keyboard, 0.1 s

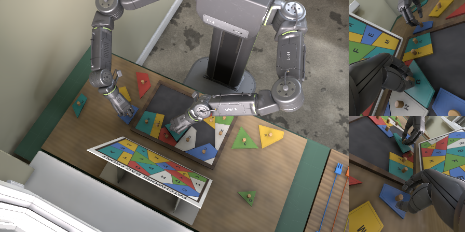R -221 1227 534, 0 100 0, 71 0 -71, 26, tips 13 20 104, 20 59 106, 5 59 106, -8 33 56, -18 33 50. L 2 1225 457, 0 100 1, 96 0 29, 7, tips 12 -30 105, 20 -49 105, 5 -50 106, -8 -33 52, -18 -34 45. Base. Camera 1280, -1 92 38, 100 1 0

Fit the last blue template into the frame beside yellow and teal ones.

R> x1 thumb 0 1 0 index 0 -2 0 middle 0 -2 0 L> x7
